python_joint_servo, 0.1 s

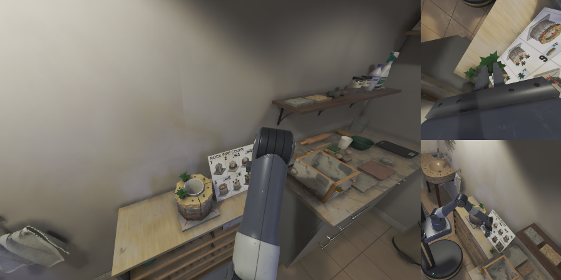R joints 42 48 74 0 57 -7, 449 -354 176, 1 -1 -100, 58 82 0, 12. Torso joints 582. Base. Camera 23 116 829, 77 -34 -54, -40 -92 0
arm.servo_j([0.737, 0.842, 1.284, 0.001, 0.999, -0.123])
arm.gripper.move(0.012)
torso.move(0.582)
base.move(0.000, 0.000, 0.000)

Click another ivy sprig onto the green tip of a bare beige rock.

arm.servo_j([0.664, 0.708, 1.365, 0.003, 1.062, 0.237])
arm.gripper.move(0.000)
